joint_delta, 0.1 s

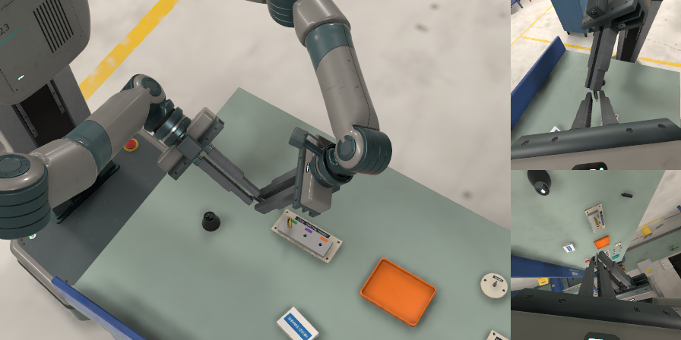R joints 108 8 -116 125 -144 87 -26, 627 44 183, 85 11 -51, 16 87 46, 8. L joints 93 16 -98 53 135 -98 72, 648 57 162, -53 -38 -76, -56 83 -2, 18. Torso joints 694. Camera 1110 -372 1390, -37 33 -87, 75 66 -6

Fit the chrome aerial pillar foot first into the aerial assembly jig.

R504502503506505503501492 L502489501459499476481500
